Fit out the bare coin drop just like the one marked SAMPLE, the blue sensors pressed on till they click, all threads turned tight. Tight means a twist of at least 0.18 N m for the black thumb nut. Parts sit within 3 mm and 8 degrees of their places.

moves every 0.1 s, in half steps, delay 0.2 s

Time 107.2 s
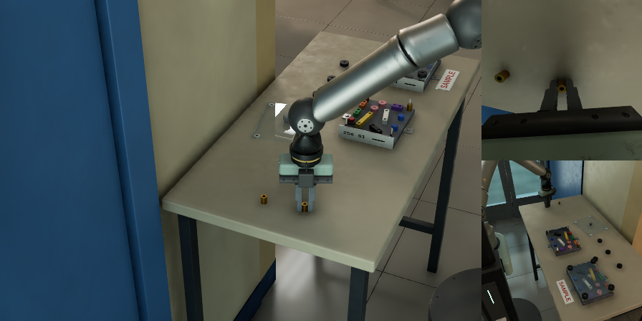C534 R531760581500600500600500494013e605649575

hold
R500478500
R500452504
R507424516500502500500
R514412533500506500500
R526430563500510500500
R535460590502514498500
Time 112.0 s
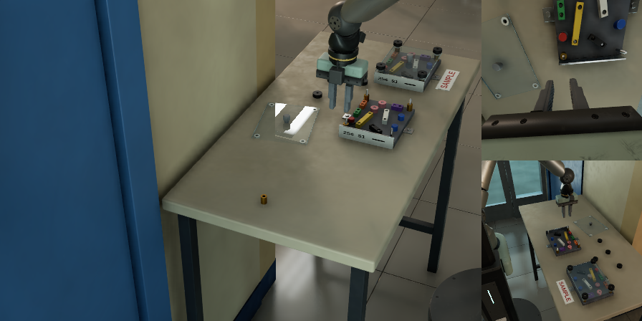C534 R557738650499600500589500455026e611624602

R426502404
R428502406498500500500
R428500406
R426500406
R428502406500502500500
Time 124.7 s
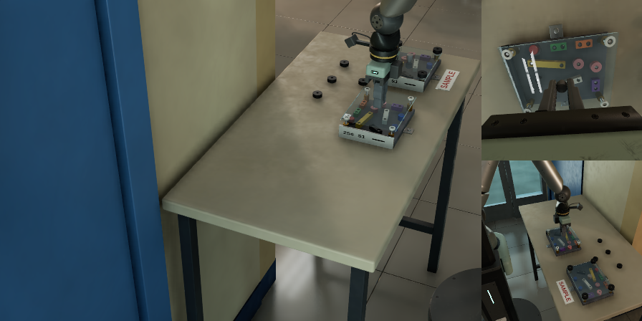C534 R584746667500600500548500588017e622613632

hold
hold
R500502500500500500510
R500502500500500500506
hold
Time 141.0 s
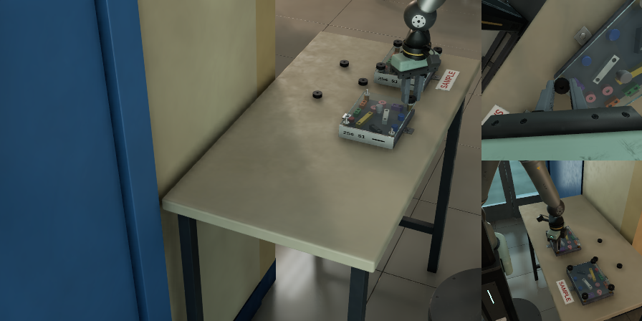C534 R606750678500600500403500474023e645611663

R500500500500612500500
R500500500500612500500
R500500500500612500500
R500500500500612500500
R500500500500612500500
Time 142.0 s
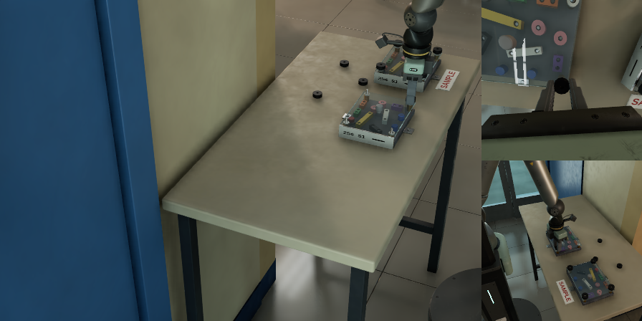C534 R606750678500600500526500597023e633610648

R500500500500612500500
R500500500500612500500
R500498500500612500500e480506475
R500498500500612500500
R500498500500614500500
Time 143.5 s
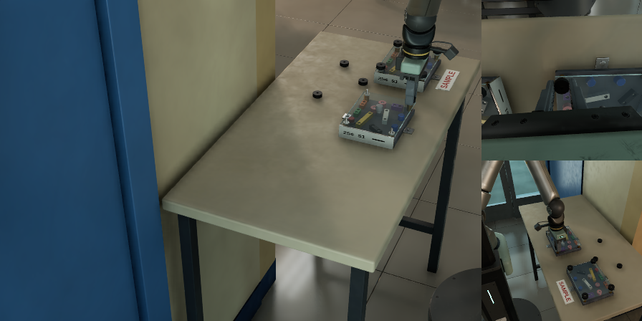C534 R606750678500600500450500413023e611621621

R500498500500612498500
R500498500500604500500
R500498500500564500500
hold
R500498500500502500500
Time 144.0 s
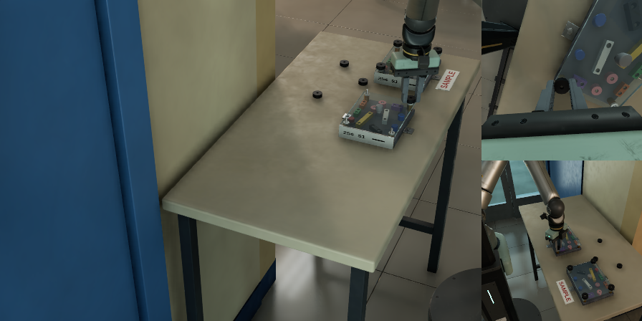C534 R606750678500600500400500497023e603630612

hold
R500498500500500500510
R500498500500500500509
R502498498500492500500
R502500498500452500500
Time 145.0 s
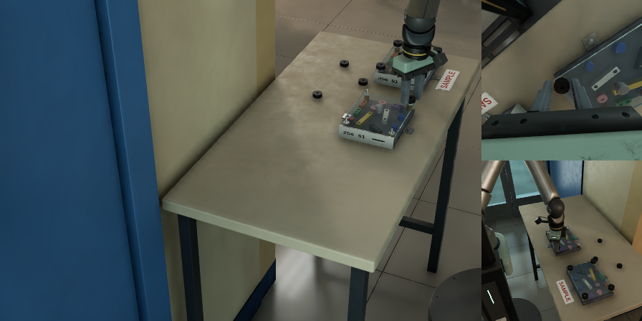C534 R606750678500600500423500436032e607626616

R500500500500386500500
R500500500500388500500
R500500500500388500500
R500500500500386500500
R500500500500386500500
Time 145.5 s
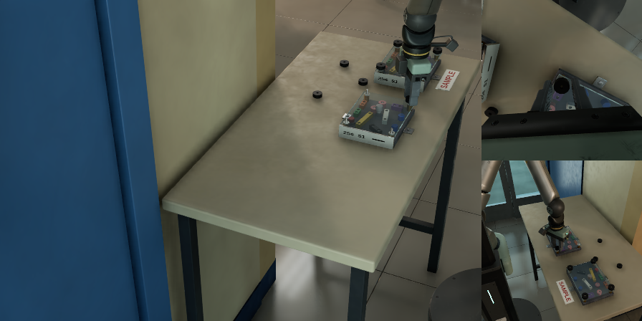C534 R606750678500600500522500402032e615618626

R500500500500388500500
R500500500500388500500
R500500498498388500500
R500498500500388500500
R500498500500388500500
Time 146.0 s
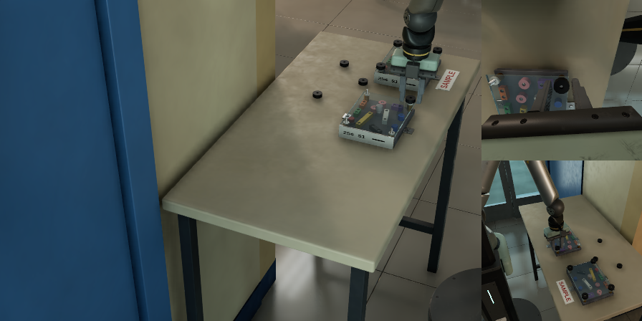C534 R606750678500600500597500476032e623613635

R500500500500388500500
R500500500500388500500
R502500500500386500500
R500500500500386500500
R500500500500388500500
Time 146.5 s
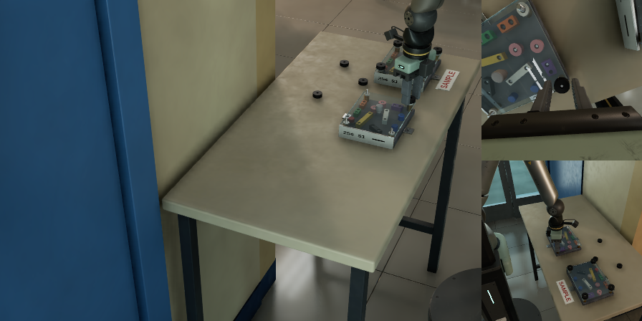C534 R606750678500600500565500576032e630611644

R500500500500388500500
R500500500500388500500
R500500500500388500500
R500500500500388500500
R500500500500396500500
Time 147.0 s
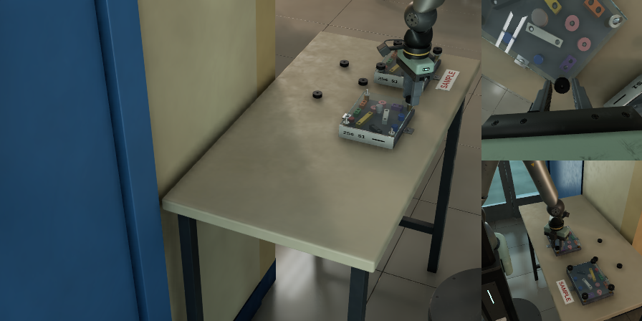C534 R606750678500600500462500593032e636610651

R500500500500438500500
R500500500500480500500
hold
hold
R500500500500500500468
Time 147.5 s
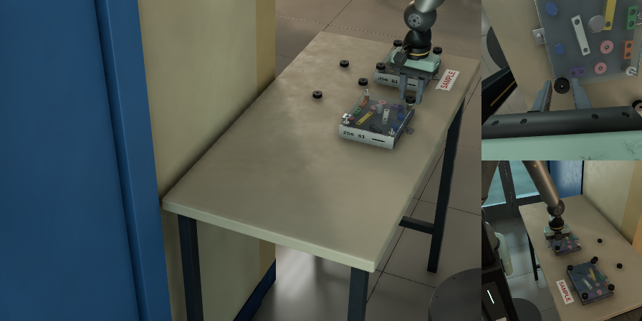C534 R606750678500600500416500554032e639610656

hold
hold
hold
R500500500500528500500
R500500500500574500500
R500500500500602500500
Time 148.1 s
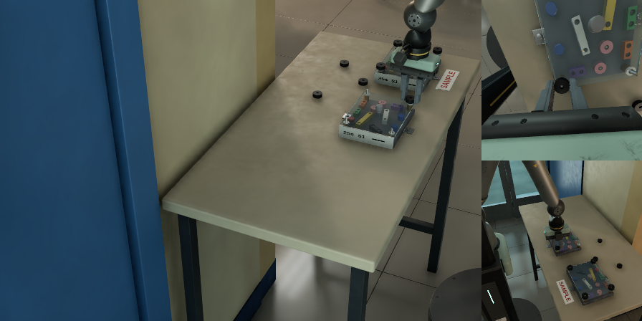C534 R606750678500600500416500554024e639610656

R502500500500612500500
R502500500500614500500
R502500500500612500500
R502500500500612498500e481502479
R502500500500612498500
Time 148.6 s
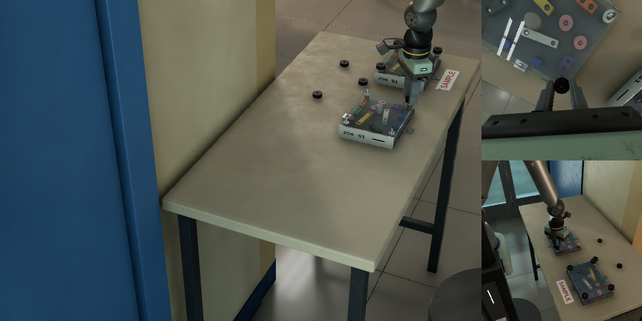C534 R606750678500600500481500598024e634610650

R502500500500612500500
R502500498500612500500
R502500498500612500500
R502500498500612500500
R502500498500612500500
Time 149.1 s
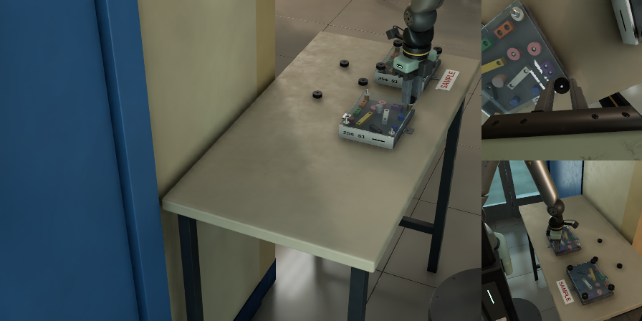C534 R606750678500600500585500553024e629611643

R500500498500612500500
R500500498498612500500
R500500498498612500500
R500500498500612500500
R500500498500612500500
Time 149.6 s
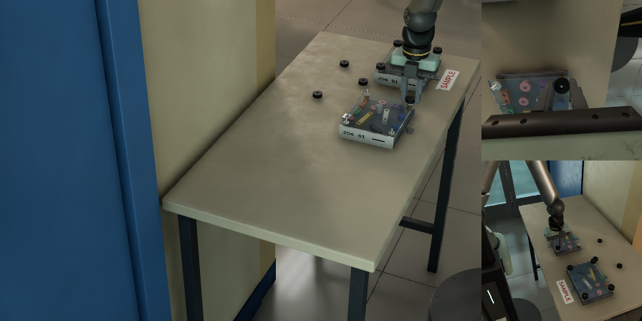C534 R606750678500600500586500449024e622614634

R500500498500612500500
R500500500500612500500
R500500500500612500500
R500500500500612500500
R500500500500600498500
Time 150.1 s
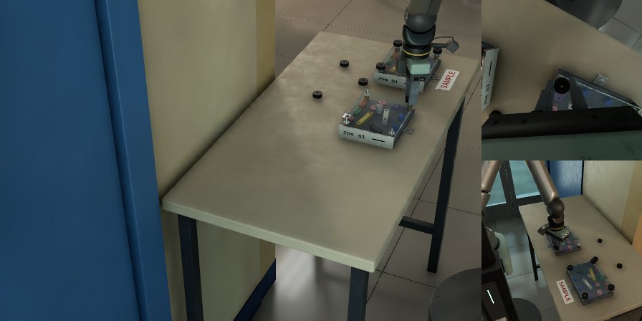C534 R606750678500600500494500400024e613619624

R500500500500576498500
R500500500500552500500
R500500500500532500500
R500500500500518500500
hold
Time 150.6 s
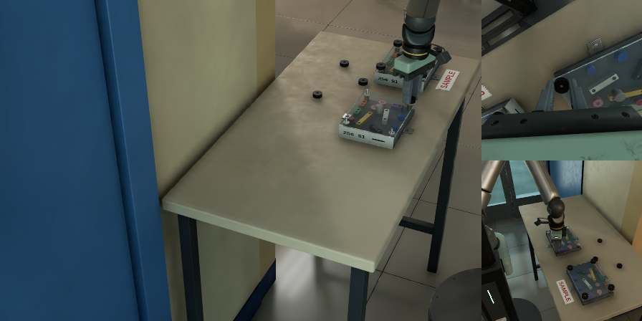C534 R606750678500600500423500436023e607625616

hold
R500500500500502500510
R500500500500502500508
hold
hold
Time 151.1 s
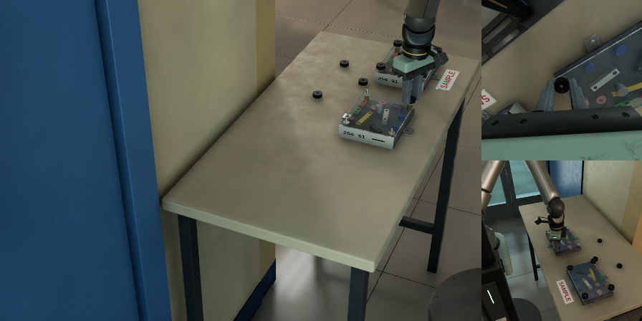C534 R606750678500600500419500442025e606626616

R500496500
R498480506500492500500
R493466516500478500506
R482474537500448500500
R471486556500418500500
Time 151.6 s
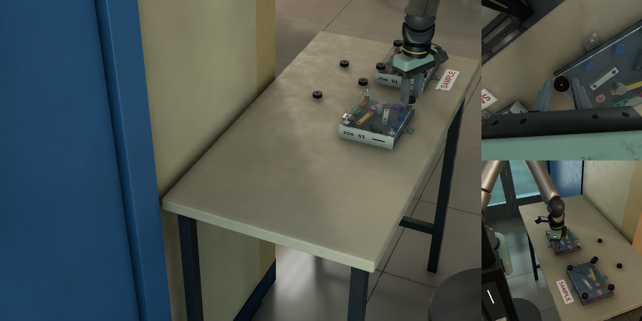C534 R605748679500600500420500440031e607625615

R468494566500404500500
R466498568500400500500
R464500570500400500500
R466500570500402502500
R466500568500402502500
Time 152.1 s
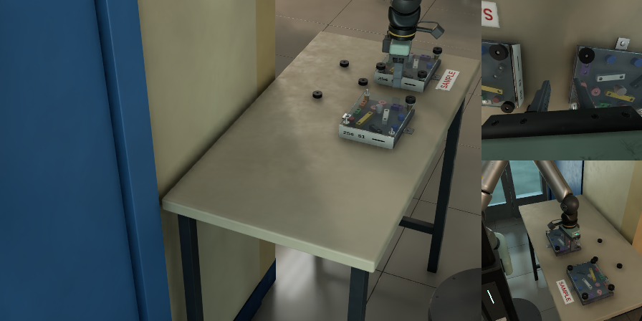C534 R599744692500600500473500404037e608624628

R466500570502400500500
R466500568500400500500
R466498568500400502500
R466500570500402502500
R466500568500402500500
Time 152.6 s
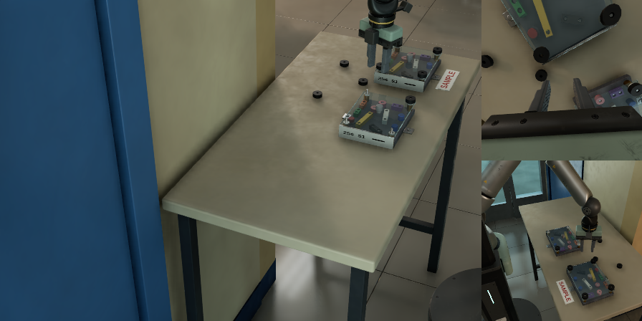C534 R588744713501600500571499430037e608627647

R466500568500400500500
R466500568500400502500
R466500568500402502500
R466504568500404500500
R469522560500414500500
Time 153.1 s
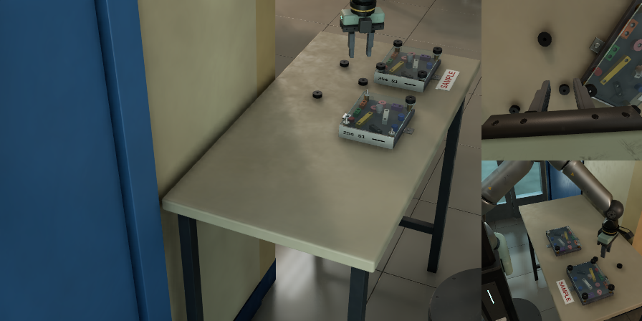C534 R579744732500600500598500519037e611635665

R477538547500430502500
R488542527502458502500
R495536510502484502500
R496520502
hold
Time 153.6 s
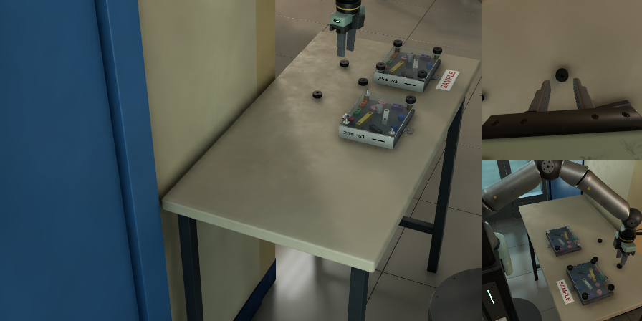C534 R572751747500600500561500579037e612647679

hold
hold
R502512500
R502524500
R500528500
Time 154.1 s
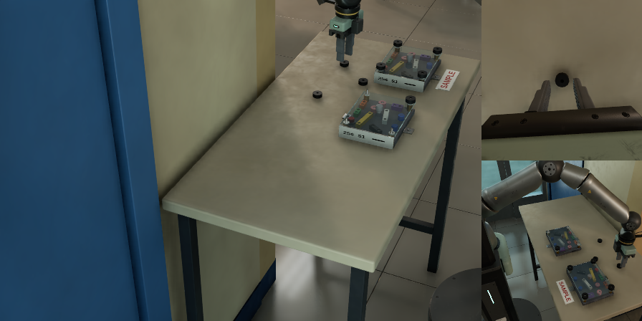C534 R571754747499600500560500580037e611648680

R498522500500498500500
R500512500
hold
hold
R500500500500500500463
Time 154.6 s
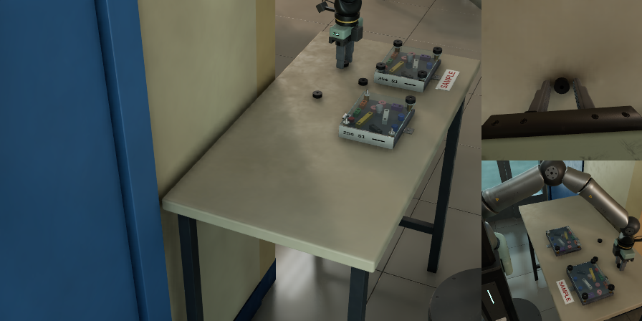C534 R572759747500600500559500581037e610652681

hold
hold
hold
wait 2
R500476500
R500448498500498500500
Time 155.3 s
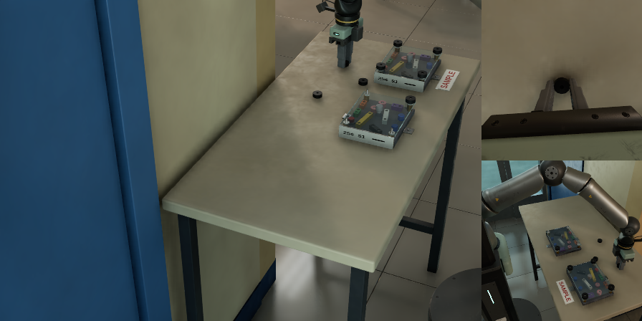C534 R572759747500600500559500581024e610651681

R499418488500486500500
R496402474500470498500
R495420448500442498500
R492456426500414500500
R491480416500400500500
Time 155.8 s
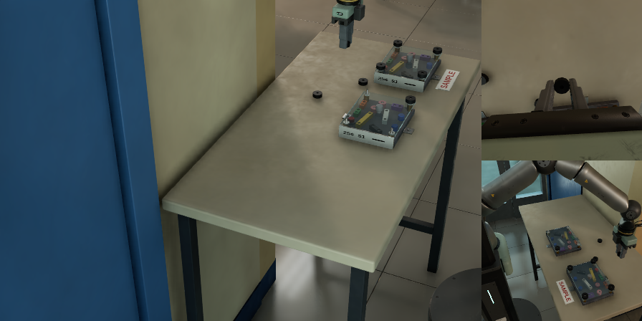C534 R571740743500600501544500590024e614641677

R491494414500398498500
R491500412500398498500
R491500412498398500500
R491500414498398500500
R491500414500398500500
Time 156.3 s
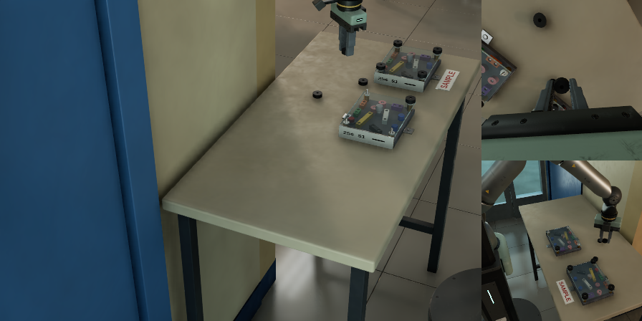C534 R569736719500600500451500587024e621627667

R491500412500398500500
R491500412500398500500e521482491
R491500414500398500500
R491498414500398500500
R491500412500398500500
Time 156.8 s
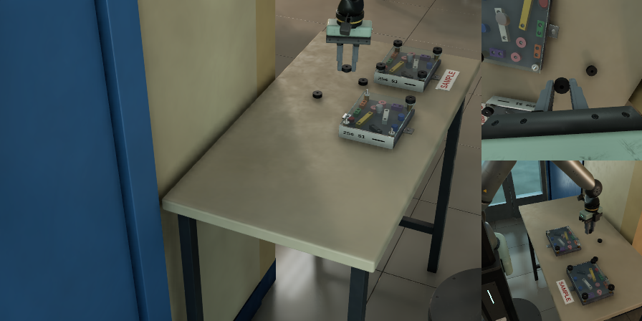C534 R566737695500600500400500506024e627620663

R491500414498400498500
R491500414498398498500
R491500414500398500500
R491502420500408502500
R492506432498420500500e499508518
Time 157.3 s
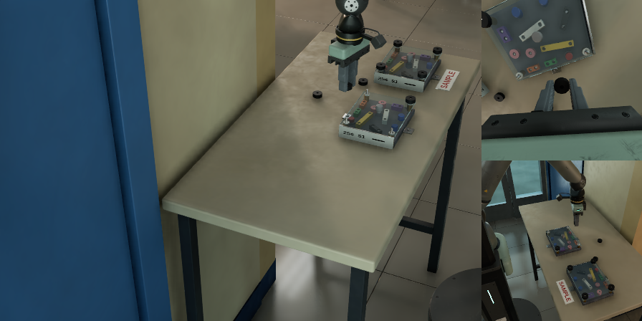C534 R564737670500600500441500419024e629617660

R495514452498442498500e496518534
R496518474500468500500e496518532
R499512486500486500500
hold
hold
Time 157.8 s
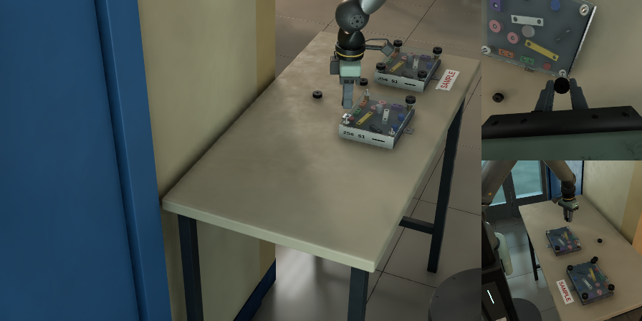C534 R562739656500600500494500400024e628619664

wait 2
R500516502e495512514
R500532502e490522527
R500536500
R500530498
R500522498
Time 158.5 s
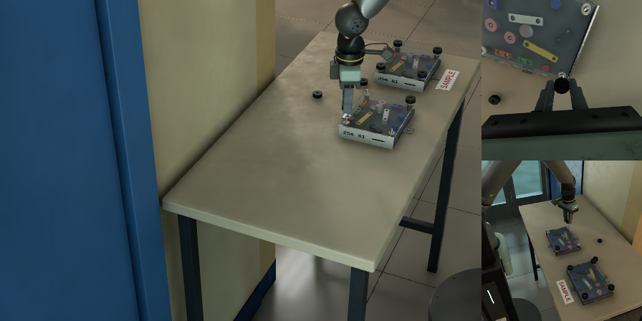C534 R562742657500600500494500400024e627622668

R500516500
R500514500
R500514500500508502500
R500508500500548502500
R500506500500592500500
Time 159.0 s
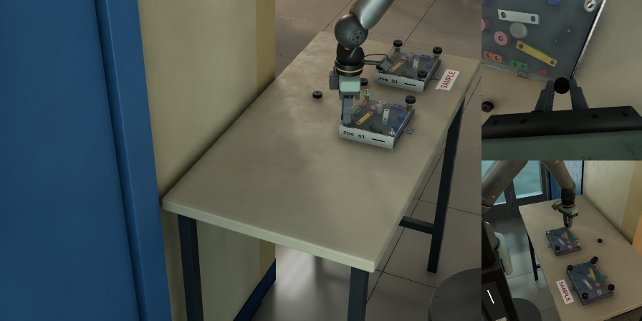C534 R562749656500600500494500400024e624625669

R500506500500610500500
R500506500500614500500
R500506500500616500500
R502506500500616500500
R502506500498614500500
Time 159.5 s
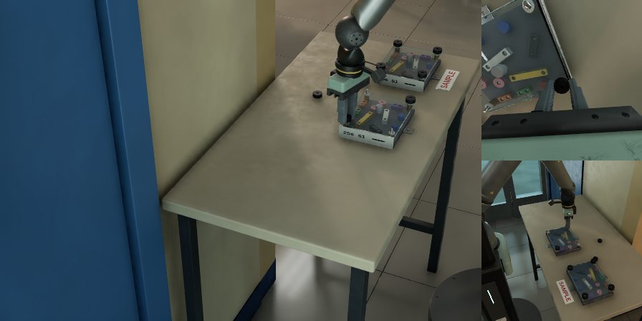C534 R562750656500600500424500435024e621622660

R502506500498614500500
R502506500500616500500
R502506500500616500500
R502506500500614500500
R502506500500614500500
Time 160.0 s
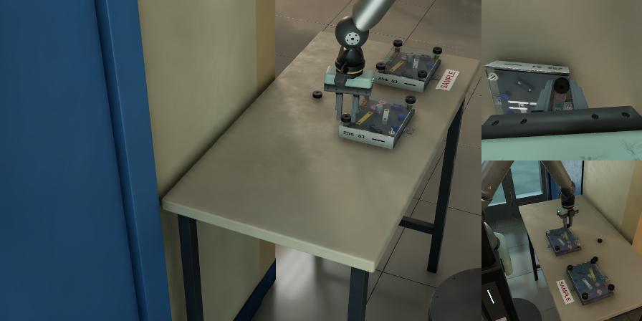C534 R562750656500600500404500528024e618620648

R502506500500616500500
R502504500500616498500e488504467
R502504500500614498500
R502504500500616500500
R502504500500616500500
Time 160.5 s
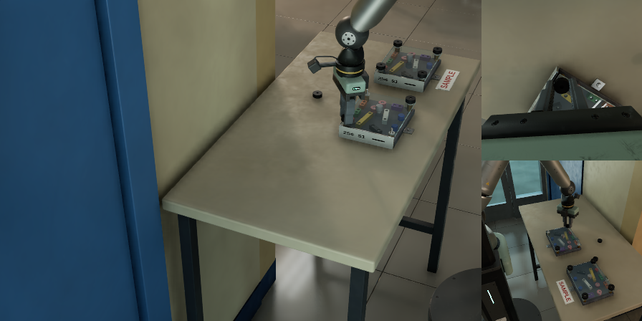C534 R562750656500600500482500598024e615620638

R502504498498614500500
R502504498500614500500
R502504498500616500500
R502504498498616500500
R502504498498614500500
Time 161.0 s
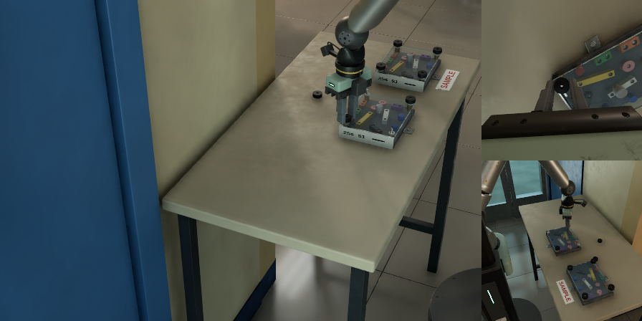C534 R562750656500600500579500561024e612621627

R500504500500614500500
R500504500500614500500
R500504500500614500500
R500504500500616500500
R500504500500616500500e486522461
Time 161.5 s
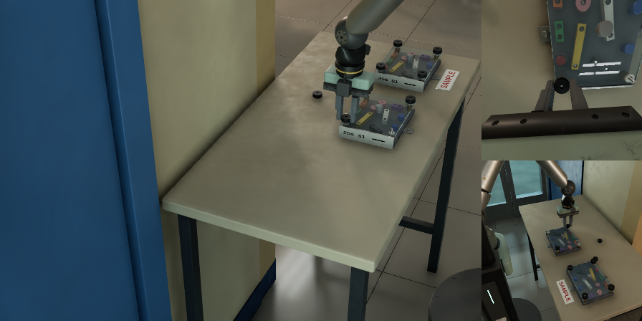C534 R562750656500600500585500447024e608625615

R500504500500614500500
R500504500500614500500
R500504500500616500500e481538449
R500504500500616500500
R500504500500606500500
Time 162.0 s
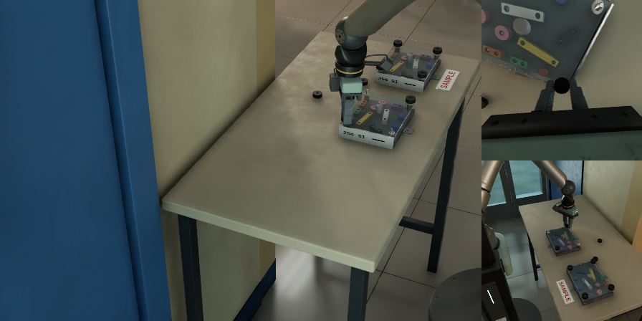C534 R562750656500600500492500400024e605631604

R500504500500566500500
hold
hold
hold
R500504500500502500510
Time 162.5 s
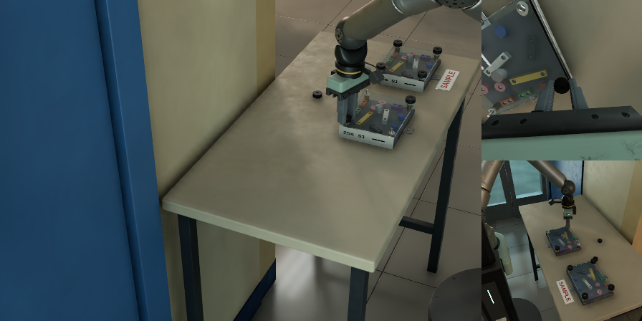C534 R562750656500600500427500432024e602637595

R500504500500502500508
R500502500
hold
R500500500500472500500
R500498500500426500500
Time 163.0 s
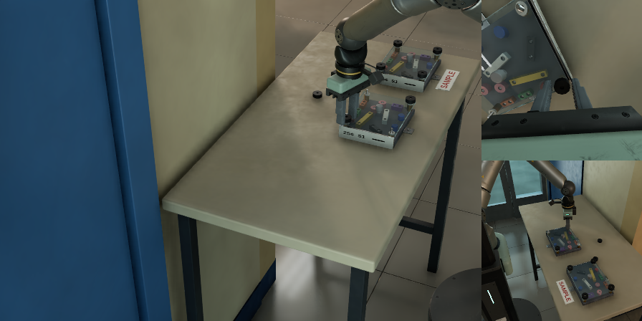C534 R562750656500600500426500432032e602638595

R500498500500396500500
R500498500500386500500
R500500500500384498500
R500500500500386500500
R500500500500386500500
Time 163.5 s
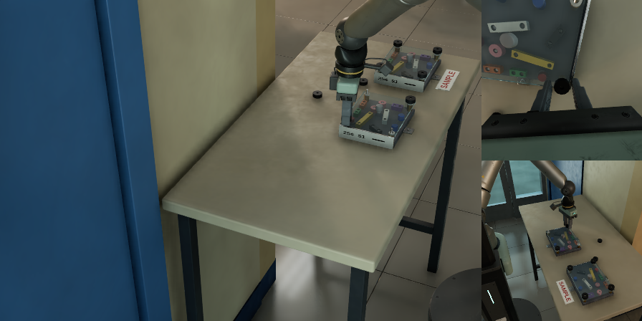C534 R562750656500600500489500401032e604632602

R500498500500386500500
R500500498500386500500
R500500500500386500500
R500500500500386500500
R500500500500386500500
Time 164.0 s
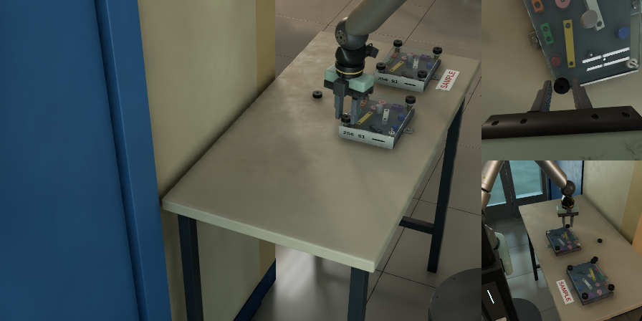C534 R562750656500600500584500446032e607625614

R500500500500386498500
R500498500500386498500
R500500500500386500500
R500500500498386500500
R500500500500386500500
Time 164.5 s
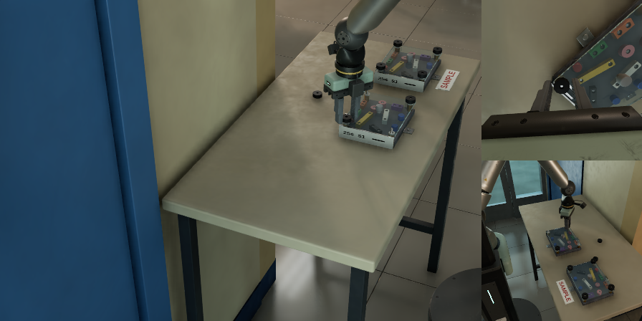C534 R562750656500600500591500542032e611621625

R500500500500386500500
R500500500500386500500
R500500502500386500500
R502500500500386500500
R500500500500386500500
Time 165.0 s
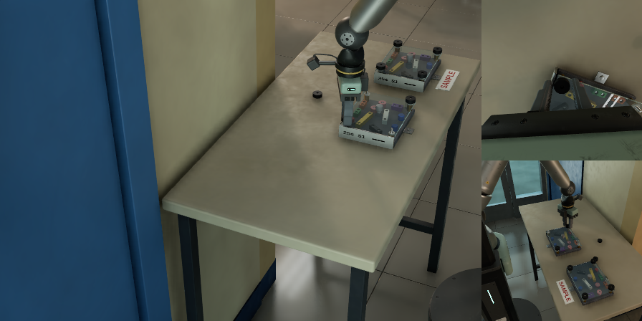C534 R562750656500600500491500600032e614620636

R500500500500386500500
R500500500500386500500
R500500500500386500500
R500500500500386500500
R500500500500386500500
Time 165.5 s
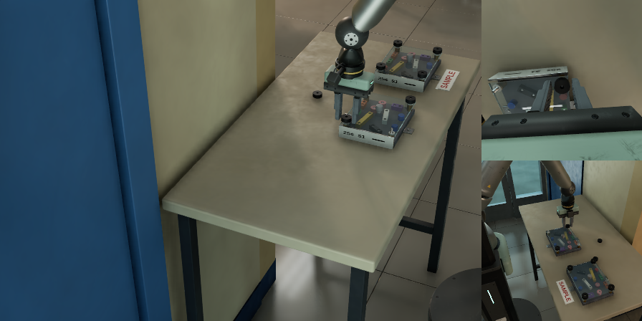C534 R562750656500600500407500536032e617620647

R500502500500386500500
R500502500500386500500
R500500500500386500500e515514547
R500500500500386500500
R500500500500386500500
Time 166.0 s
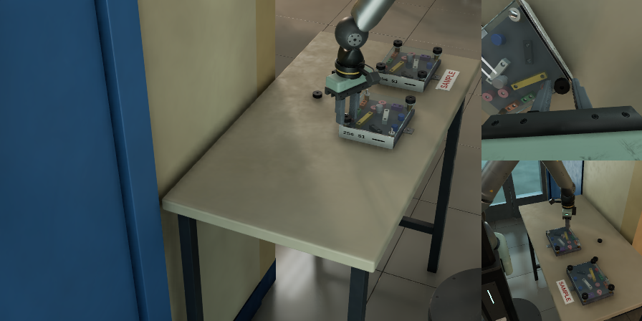C534 R562750656500600500427500432032e620622658

R500500498500414500500e513516543
R500500500500460500500
hold
hold
hold
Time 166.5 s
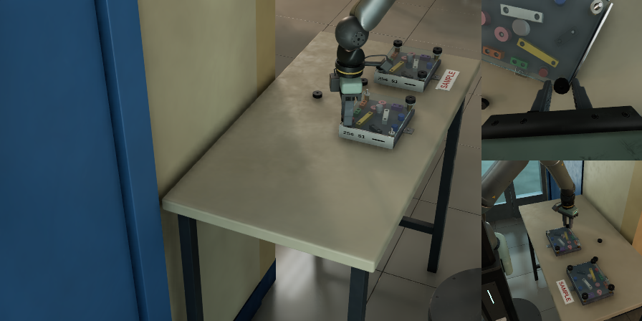C534 R562750656500600500501500400032e624626669

R500500502498502500468
R500500500
R500500500500500500500
hold
R500500500500526500500
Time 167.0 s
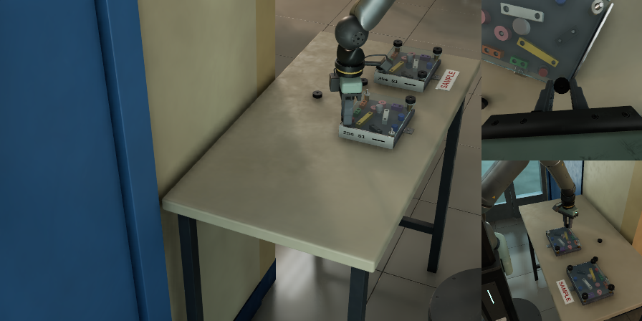C534 R562750656500600500502500400025e624626670

R502500500500570500500
R502500500500600500500
R502500500500608500500
R502500500500610500500
R502500500500610498500
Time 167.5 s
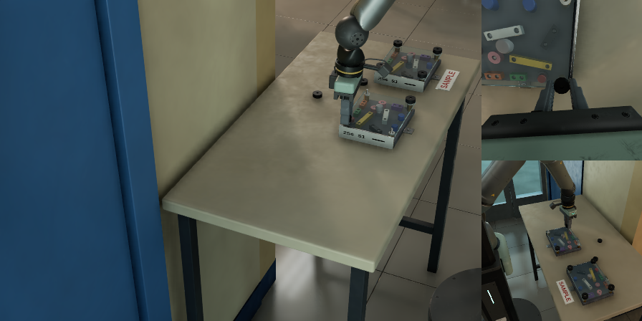C534 R562750656500600500467500406025e622624664

R502500500500610498500
R502500500500610500500
R502500500500610500500
R502500500500610500500
R500500500500608500500
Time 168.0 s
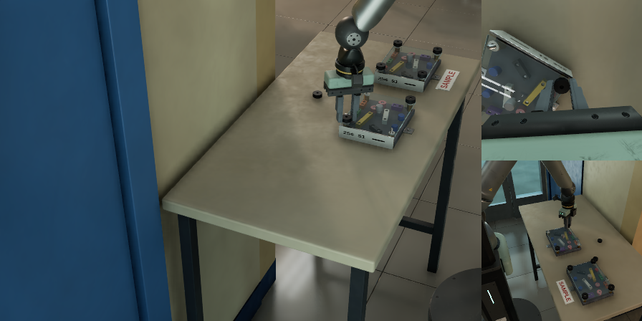C534 R562750656500600500400500494025e619621653

R500500500500608500500
R502500500500610500500
R502500500500610500500
R502500500500608498500
R500500500500608498500
